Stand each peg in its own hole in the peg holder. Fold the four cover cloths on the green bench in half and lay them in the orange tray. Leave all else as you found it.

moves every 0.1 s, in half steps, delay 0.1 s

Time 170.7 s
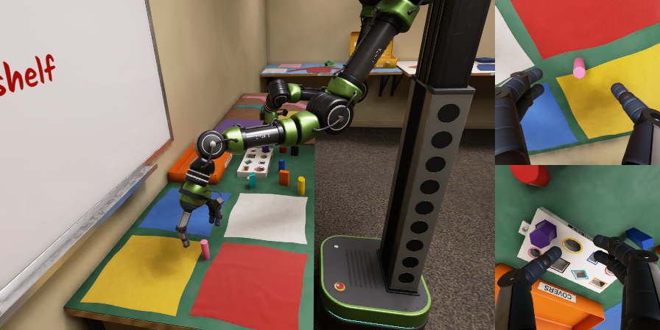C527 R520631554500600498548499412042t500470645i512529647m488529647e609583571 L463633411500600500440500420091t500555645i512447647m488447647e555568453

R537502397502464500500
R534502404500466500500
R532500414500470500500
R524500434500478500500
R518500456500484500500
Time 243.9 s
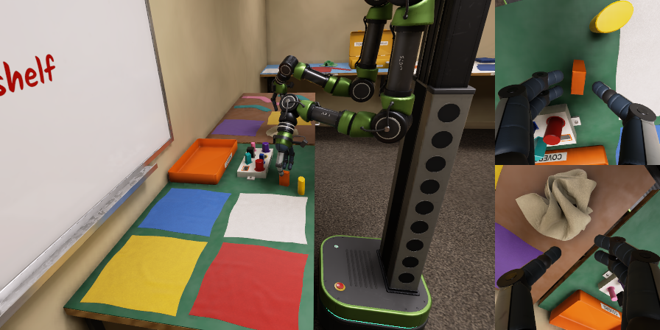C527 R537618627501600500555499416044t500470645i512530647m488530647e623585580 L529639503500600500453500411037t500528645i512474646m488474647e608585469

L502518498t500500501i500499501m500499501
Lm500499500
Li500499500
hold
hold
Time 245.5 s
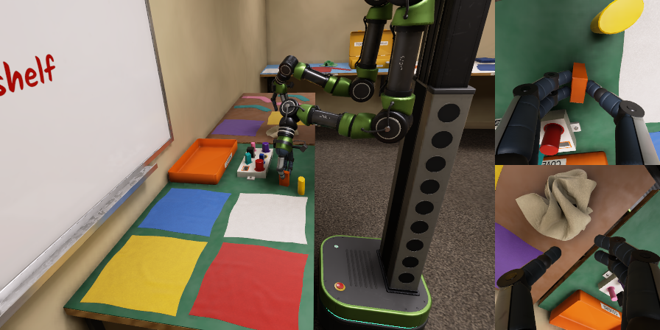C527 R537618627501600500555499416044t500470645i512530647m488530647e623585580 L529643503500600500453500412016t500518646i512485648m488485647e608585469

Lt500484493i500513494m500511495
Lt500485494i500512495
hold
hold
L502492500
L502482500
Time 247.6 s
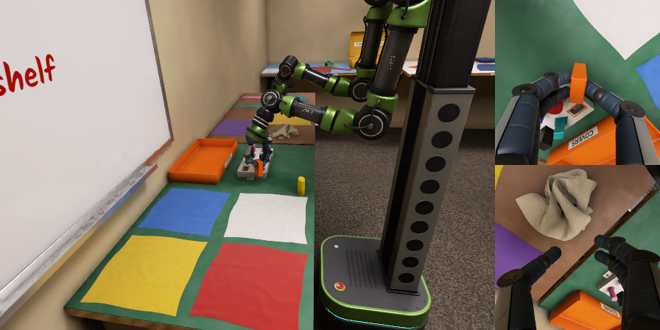C527 R537618627501600500555499416044t500470645i512530647m488530647e623585580 L504632508501600500410501456013t500515645i512486647m488485646e595584476

L441498532500550502500
L449498539500550502500
L458498547502548502500
L475498558502548502500
L491498565502546502500
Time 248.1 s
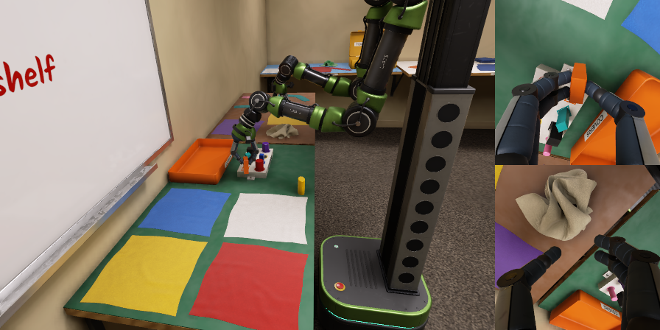C527 R537618627501600500555499416044t500470645i512530647m488530647e623585580 L492632515501600500400501490013t500515645i512486647m488485646e587582479

L503502567500542500500
L510504559500534500500
L511506543500524500500
L507504527502514500500
hold
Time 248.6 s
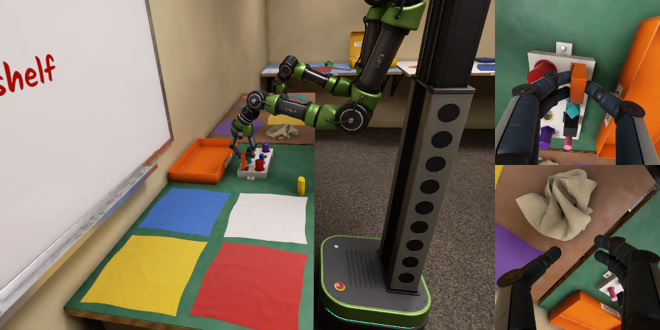C527 R537618627501600500555499416044t500470645i512530647m488530647e623585580 L491633528500600499402500518013t500515645i512486647m488485646e584581483

L503500504
hold
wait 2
L502502498
L502504498500498500500
L502508498500496498500
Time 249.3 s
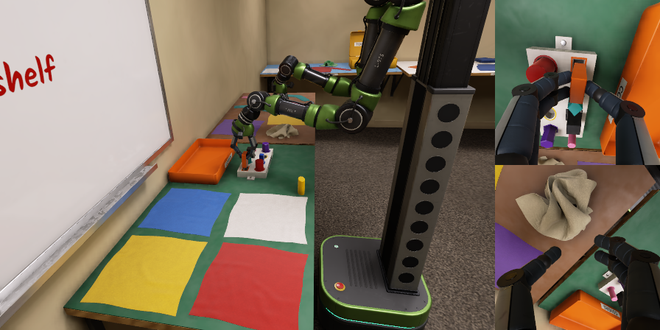C527 R537618627501600500555499416044t500470645i512530647m488530647e623585580 L492634530501600500402501521013t500515645i512486647m488485646e584581483

L500508498499496496500
L500508498499496496500
L500510498500496498500
L502510498t500487495i500513495m500511495
L502512498
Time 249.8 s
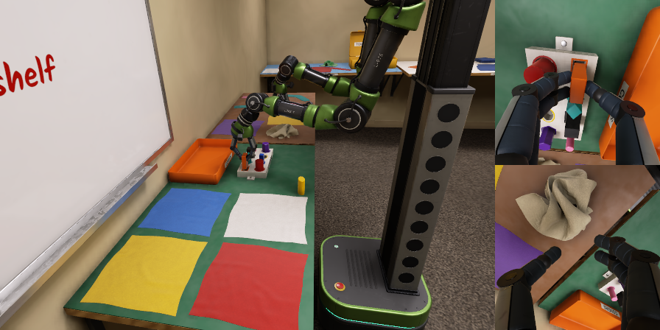C527 R537618627501600500555499416044t500470645i512530647m488530647e623585580 L491636529503600500402503518013t500515645i512486647m488485646e582581483

L502512498
L502514498
L502512498
L502512500
L502512500
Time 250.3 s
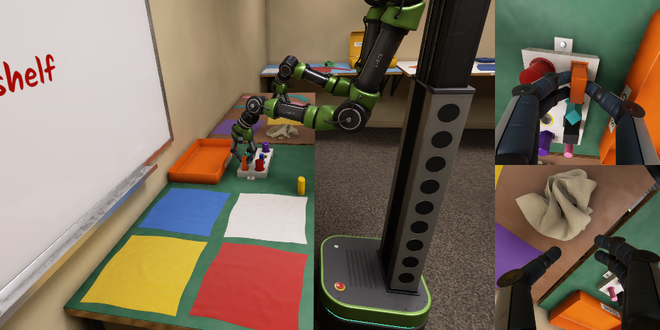C527 R537618627501600500555499416044t500470645i512530647m488530647e623585580 L491638529503600500402503518013t500516645i512486647m488486646e582581483

L502512500
L502510500
L502508500
L502508500
L502508498
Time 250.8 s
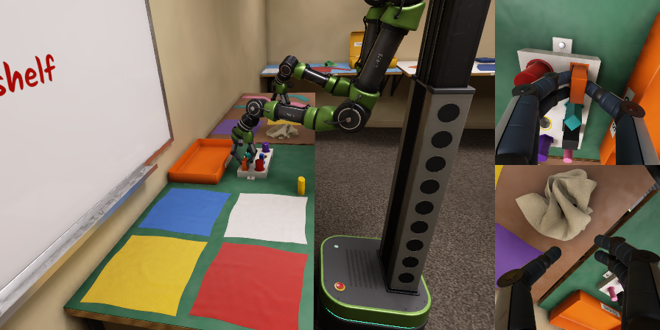C527 R537618627501600500555499416044t500470645i512530647m488530647e623585580 L491641529503600500402503518013t500516645i512486647m488486646e582581483

L502508498
L502508498
hold
L502500498
hold
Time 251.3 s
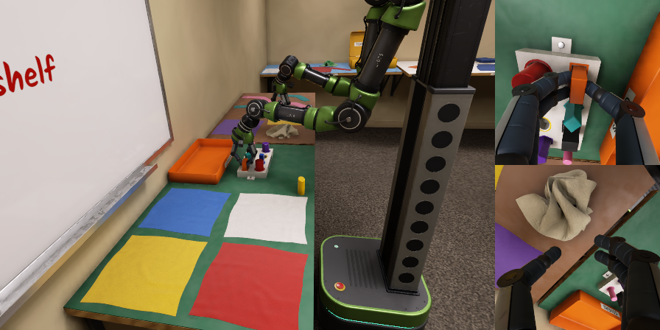C527 R537618627501600500555499416044t500470645i512530647m488530647e623585580 L491642529502600500402502518013t500515645i512486646m488486646e582581484

hold
hold
hold
hold
Lt500490496i500510496m500508497
Lt500497499i500503499m500503499
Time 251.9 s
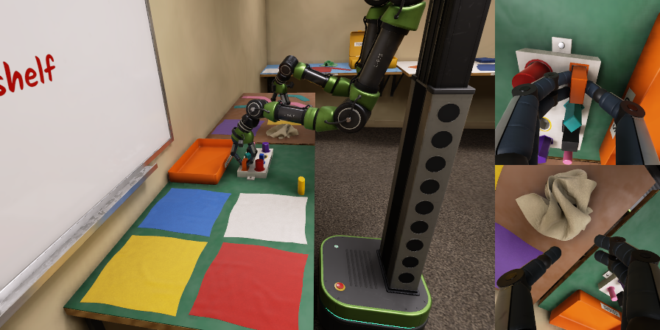C527 R537618627501600500555499416044t500470645i512530647m488530647e623585580 L491641529503600500402503518014t500516645i512486647m488485646e582581483

Lt500501500i500499500m500499500
Lt500502500i500498500m500498500
Lt500503500i500497500m500497500
Lt500504500i500496500m500496500
Lm500497500
Li500496500
Lm500498501
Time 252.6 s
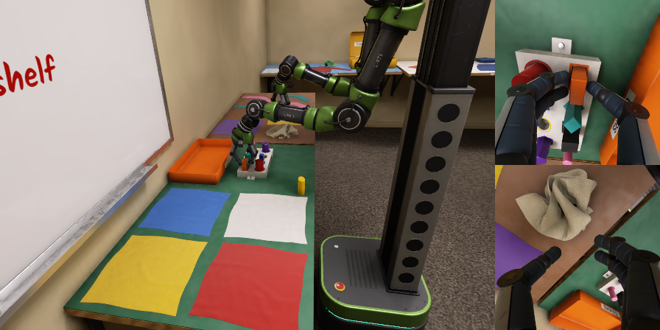C527 R537618627501600500555499416044t500470645i512530647m488530647e623585580 L491642529503600500402503518024t500521645i512481647m488480646e582581483

Lt500501501
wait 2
L502492500
L502486500
L502472500
L502462498
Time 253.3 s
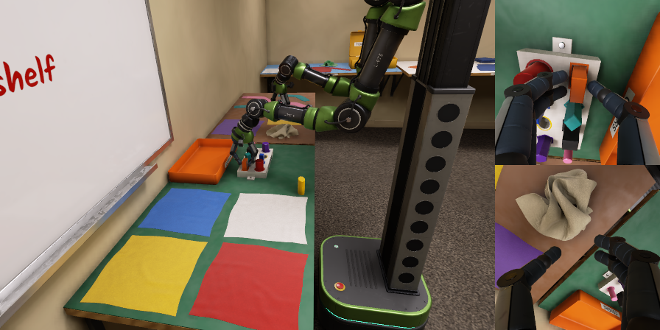C527 R537618627501600500555499416044t500470645i512530647m488530647e623585580 L491641529503600500402503518026t500522646i512479647m488479647e582581483

L507452495
L514450489500498498500t500502500i500499500m500498500
L530456476500496498500
L546466462500494500500t500503500i500497500m500497500
L565480448500492500500
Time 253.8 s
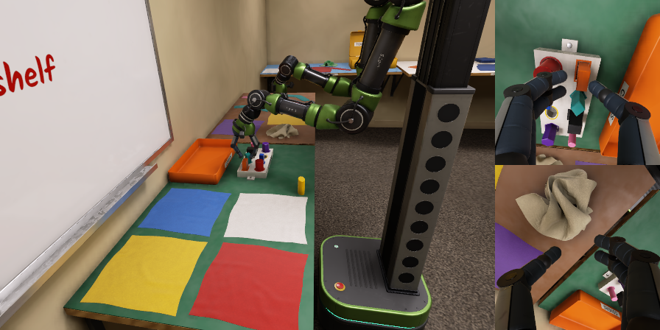C527 R537618627501600500555499416044t500470645i512530647m488530647e623585580 L494632527503600500401503516029t500524646i512478647m488478647e584581482

L581492437500490502500t500502500i500497500m500497500
L590498429500490500500m500498500
L593502426500490500500t500503500i500497500m500497500
L593502426500490500500m500498500
L595504426500490500500t500503500i500497500m500497500
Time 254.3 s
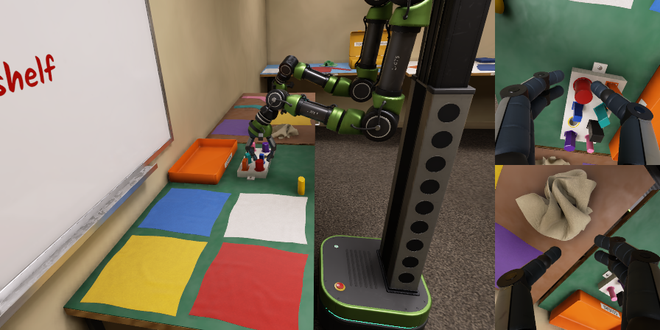C527 R537618627501600500555499416044t500470645i512530647m488530647e623585580 L511630514502600501400502510036t500527646i512474647m488474647e601585473

L595502426498488500500m500498500
L595502426498488500500t500502500i500497500m500497500
L593502426498488502500m500498500
L592502429500490502500t500502500i500498500m500498500
L587502434500490500500
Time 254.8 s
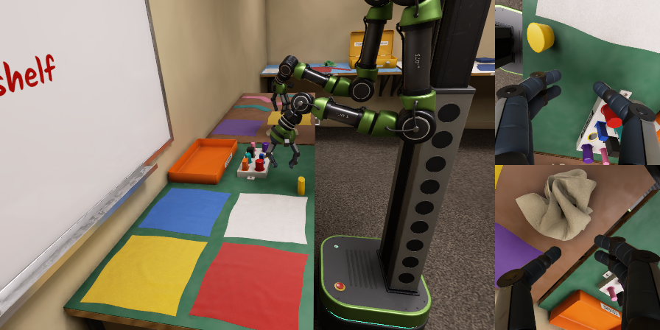C527 R537618627501600500555499416044t500470645i512530647m488530647e623585580 L530631499501600500400501502043t500530646i512470647m488471647e622583462

L578502442500492500500
L560502453498494500500
L540502467498496500500
L523500483
hold
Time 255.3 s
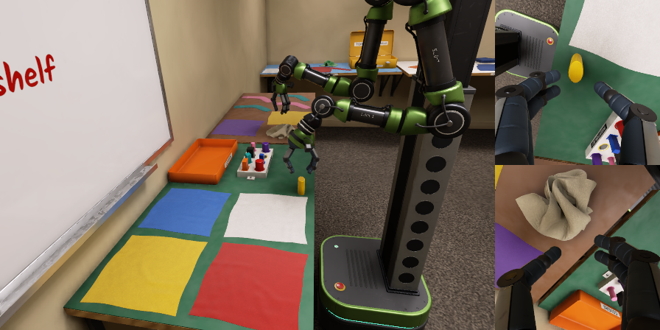C527 R537618627501600500555499416044t500470645i512530647m488530647e623585580 L543631489500600500400500497045t500531646i512470647m488470647e639577456

hold
hold
L502504498
L500510498
L499520496
L497530496
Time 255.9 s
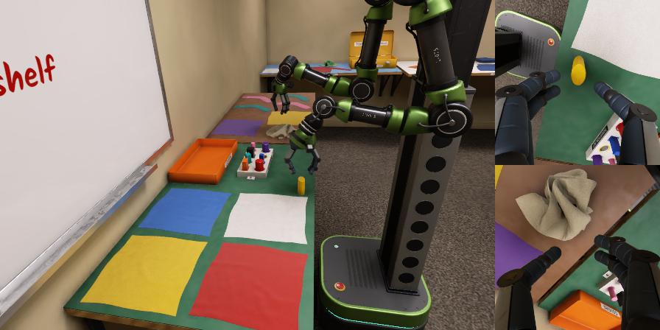C527 R537618627501600500555499416044t500470645i512530647m488530647e623585580 L544632488501600500400501496045t500531646i512470647m488470647e641577456

L499536496
L500538498500500502500i500501500m500501500
L502536500
L502532500
L502526500
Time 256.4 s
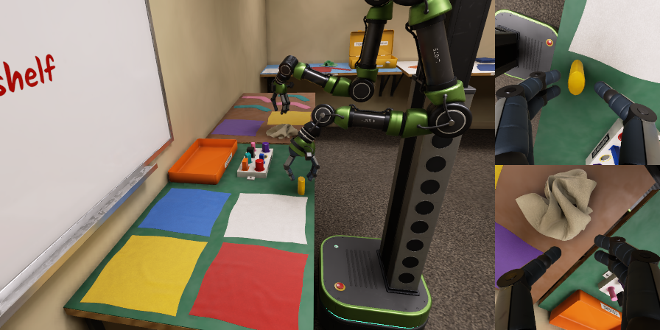C527 R537618627501600500555499416044t500470645i512530647m488530647e623585580 L543639488500600500400500496044t500531646i512470647m488470647e640577456

L502518500
hold
hold
hold
hold
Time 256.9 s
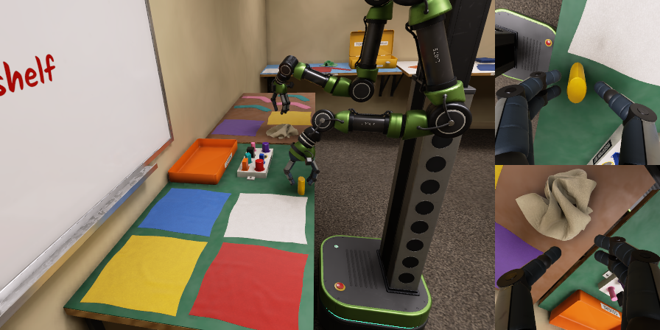C527 R537618627501600500555499416044t500470645i512530647m488530647e623585580 L543643488500600500400500496044t500531646i512471647m488471647e640577456

Lt500494500i500506500m500506500
hold
Lt500494500i500506500m500506500
Lt500494500i500506500m500506500
Lt500494500i500506500m500506500
Lt500494500i500506500m500506500
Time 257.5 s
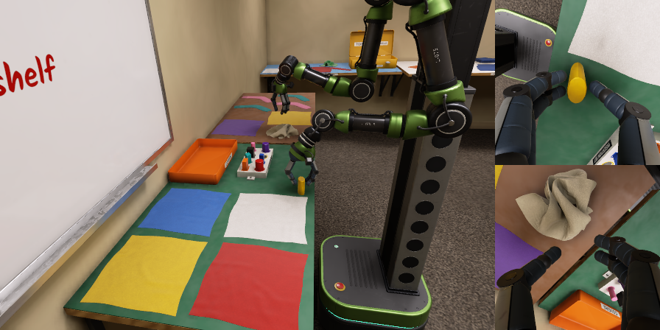C527 R537618627501600500555499416044t500470645i512530647m488530647e623585580 L543643488500600500400500496028t500523646i512478647m488478647e640577456

Lt500494500i500506500m500506500
Lt500494500i500506500m500506500
Lt500498499i500501499m500501499
Lt500493497i500505498m500505498
Lt500488494i500509496m500509496
Lt500484493i500513495m500513495
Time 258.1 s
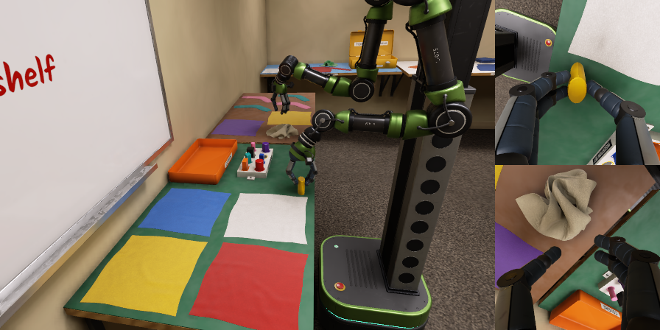C527 R537618627501600500555499416044t500470645i512530647m488530647e623585580 L543643488500600500400500496018t500518646i512483647m488483647e640577456

hold
hold
L502492498
L502484500
L500468502
L499456506
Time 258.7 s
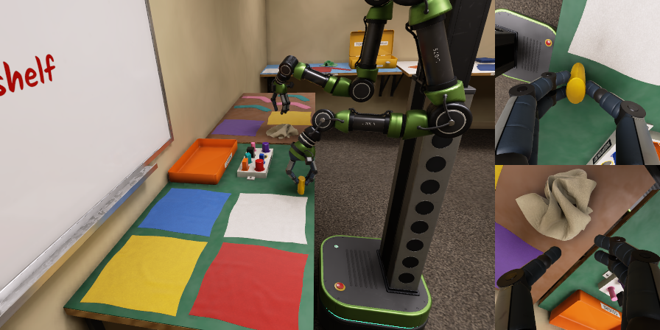C527 R537618627501600500555499416044t500470645i512530647m488530647e623585580 L543642488500600500400500496016t500516645i512483647m488483647e640577456

L498452521500502500500
L493454538500504500500
L490466563500508500500
L486480582500510500500
L483490599500510500500
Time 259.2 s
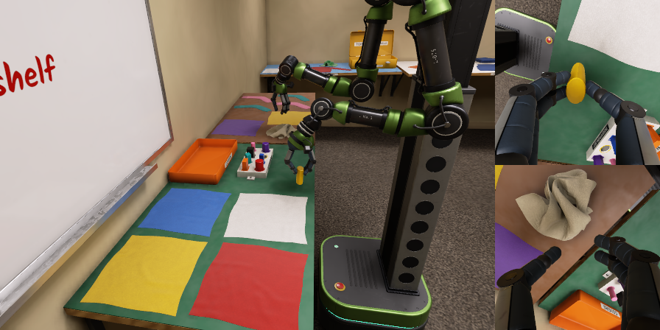C527 R537618627501600500555499416044t500470645i512530647m488530647e623585580 L542633493500600500400500498016t500516645i512483647m488483647e637578454

L482496606500510500500
L483498607502510500500t500487495m500513495
L483498609502512498500
L483498609502512500500
L481498610502512500500
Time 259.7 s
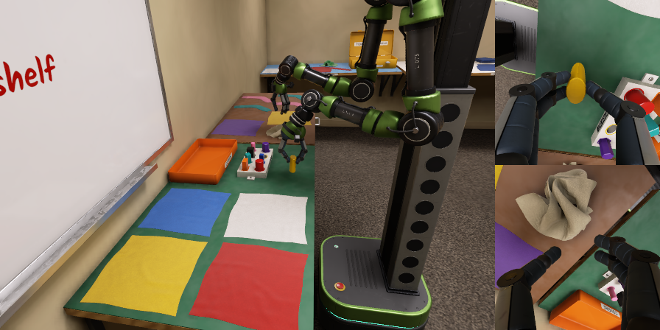C527 R537618627501600500555499416044t500470645i512530647m488530647e623585580 L538632514500600500400500506016t500516645i512483647m488483647e621583457

L483498607500512500500
L481498608500512500500
L481498608500512500500
L478498604502510500500
L466498595502508500500
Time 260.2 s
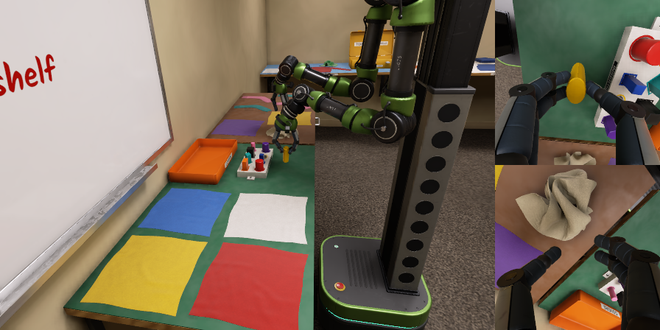C527 R537618627501600500555499416044t500470645i512530647m488530647e623585580 L534632537500600499401500515016t500516645i512483647m488483647e607585469

L453496581502508500500
L433498560
L419498545
L416502527
L424502517
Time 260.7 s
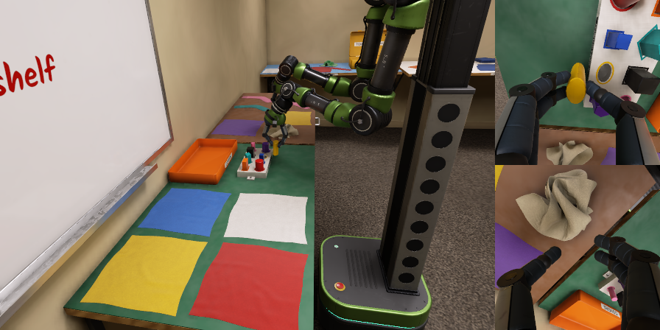C527 R537618627501600500555499416044t500470645i512530647m488530647e623585580 L523632553501600500402501519016t500516645i512483647m488483647e595583483

L447504509
L468504504
hold
hold
hold
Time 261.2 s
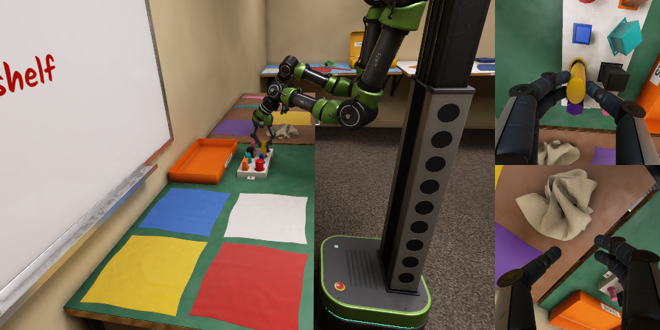C527 R537618627501600500555499416044t500470645i512530647m488530647e623585580 L512633556501600500402501519016t500516645i512483647m488483647e588581489

hold
hold
L500502500
L500504498500502498500
L500506498499502496500
L500508498501502496500
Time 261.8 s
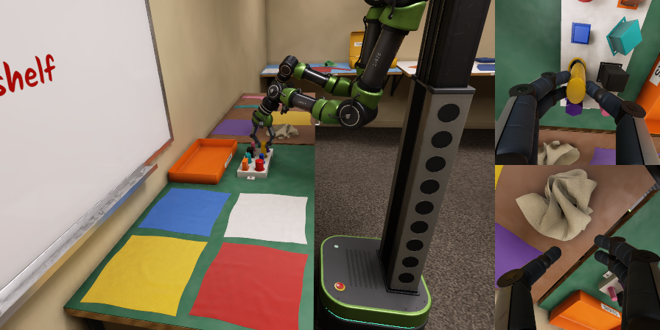C527 R537618627501600500555499416044t500470645i512530647m488530647e623585580 L512634556501600500402501520016t500516645i512483647m488483647e588581489

L500510498501502496500
L502512498501500496500
L502510498
L502512498500500498500
L502512498
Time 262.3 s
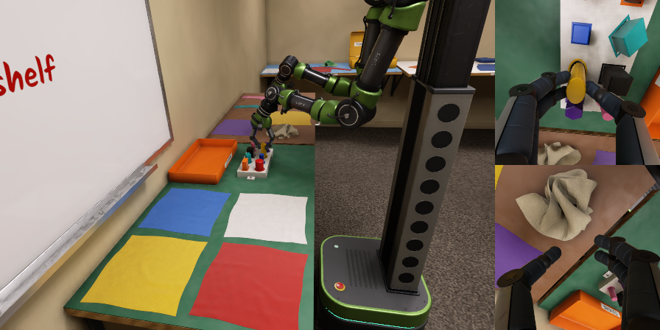C527 R537618627501600500555499416044t500470645i512530647m488530647e623585580 L512636556504600500402504520016t500516645i512483647m488483647e587581490

L502512498
L502512498
L502512500
L502512500
L502512500
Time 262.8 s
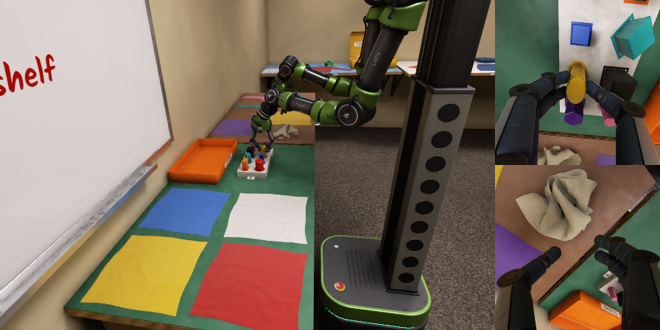C527 R537618627501600500555499416044t500470645i512530647m488530647e623585580 L512639556504600500402504521016t500516645i512483647m488483647e587581490

L502510498
L500508498
L500508498
L502508498
L502508498
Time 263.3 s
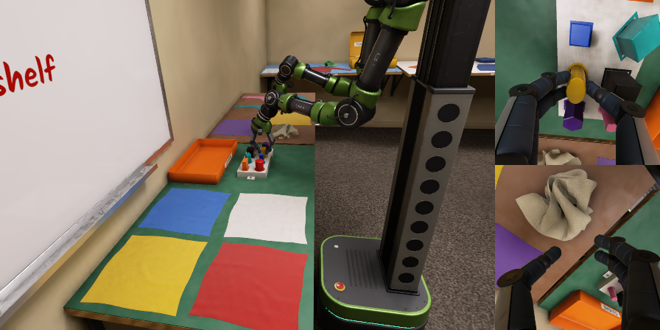C527 R537618627501600500555499416044t500470645i512530647m488530647e623585580 L511641556504600500402504521016t500516645i512483647m488483647e586581490

L502508498t500488496i500514495m500514495
hold
L500500498
L502498498
hold
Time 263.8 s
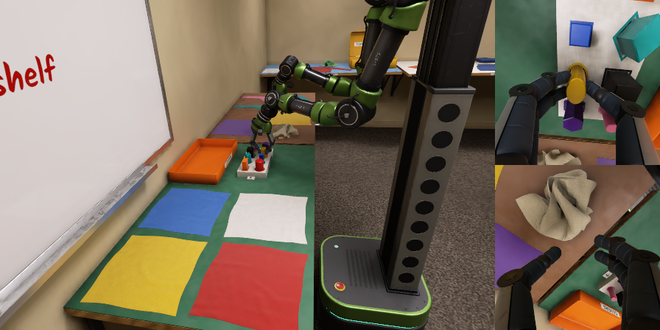C527 R537618627501600500555499416044t500470645i512530647m488530647e623585580 L512641556504600500402504521016t500517645i512484646m488483646e586581490

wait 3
Lt500490496i500510496m500510496
Lt500496499i500504499m500504499
Lt500501500i500499500m500499500
Lt500502500i500498500m500498500
Lt500503500i500497500m500497500
Lt500504500i500496500m500496500
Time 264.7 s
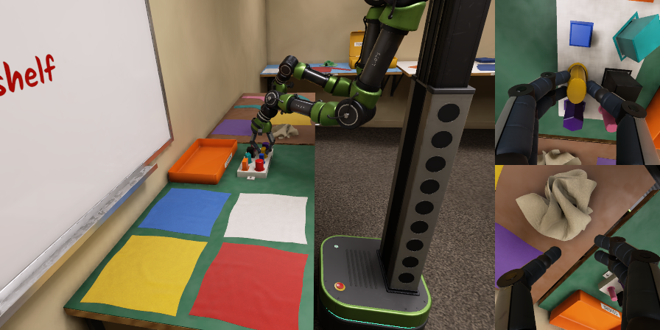C527 R537618627501600500555499416044t500470645i512530647m488530647e623585580 L512641556504600500402504521020t500519645i512482647m488482647e587581490

L502500500t500505500i500495500m500495500
hold
hold
hold
hold
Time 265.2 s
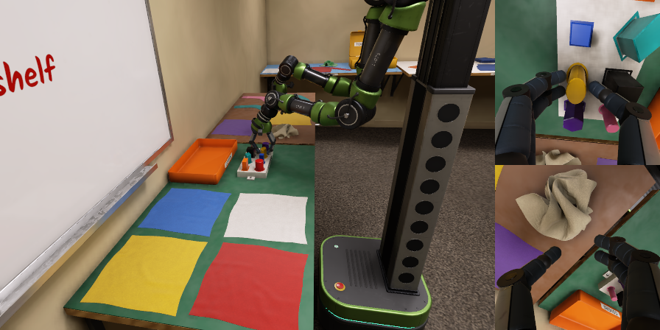C527 R537618627501600500555499416044t500470645i512530647m488530647e623585580 L512642556504600500402504521030t500524645i512477647m488477647e587581490

Lt500501500
Lt500502500
hold
hold
hold
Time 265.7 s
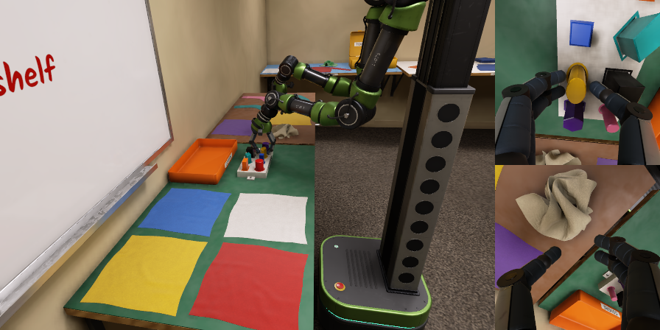C527 R537618627501600500555499416044t500470645i512530647m488530647e623585580 L512642556504600500402504521031t500525645i512477647m488476647e587581490

L502494498
L502488498t500501501
R502496498 L502476498t500500501
R502494498 L502464498t500499500
R503492495 L502454498
